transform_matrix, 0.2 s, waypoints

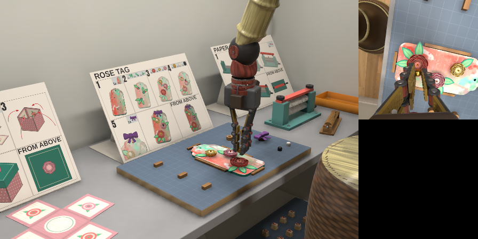R 479 -33 86, 0 -1 -100, 95 30 0, 12. Camera -247 859 582, 70 -63 -34, -67 -74 -1
matrix: -0.302 0.953 0.003 0.479 0.953 0.302 -0.007 -0.033 -0.007 0.001 -1.000 0.086; gripper: 0.012

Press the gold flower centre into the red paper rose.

matrix: -0.302 0.953 0.004 0.477 0.953 0.302 0.003 -0.025 0.002 0.005 -1.000 0.075; gripper: 0.000
